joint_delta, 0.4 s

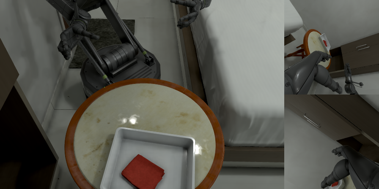R joints -37 14 0 114 76 52 32, 300 -389 785, 99 -6 10, -6 -100 4, 96, tips 15 -12 123, 21 106 124, 4 106 125, -13 107 122, -28 104 102. L joints 4 18 -10 86 108 -72 10, 350 62 757, -43 -88 17, -84 47 27, 96, tips 15 12 123, 21 -106 124, 4 -106 125, -13 -107 122, -28 -104 102. Torso joints 237. Camera 931 -711 1274, -48 47 -74, 69 72 0

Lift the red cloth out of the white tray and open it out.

R501468527512469469519500 L497516506577495517555500 T474
